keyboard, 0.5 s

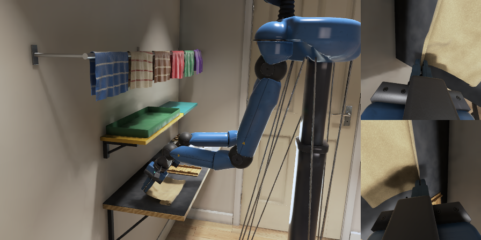R -82 643 1607, -52 84 14, -81 -54 23, 2. L -151 641 1394, -51 85 14, 82 53 -23, 8. Base. Camera 1468, 0 22 98, 100 -2 0

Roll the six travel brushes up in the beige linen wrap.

R> a2 f28 w1 x2 L> a1 f29 w1 x1
